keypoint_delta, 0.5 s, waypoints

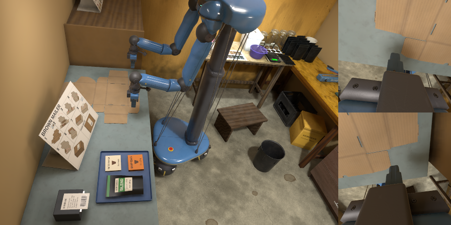R -121 1076 1593, 0 100 0, -12 0 99, 0. L -66 1076 1152, 0 100 0, -12 0 99, 0. Base. Camera 1983, 11 69 72, 99 -16 0

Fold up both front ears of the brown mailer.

R499526501501501499501501499 L500527501499499499499499499 B500500500
